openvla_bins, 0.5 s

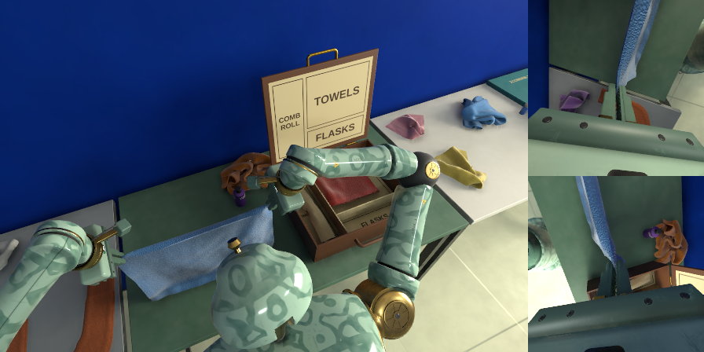R 20 74 790, -27 46 84, -37 -86 35, 4. L -341 195 707, 5 35 93, 38 86 -35, 4. Base. Camera 924, -5 -66 -75

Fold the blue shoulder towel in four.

119 119 151 123 131 127 3 120 119 152 123 130 127 4 128 128 128
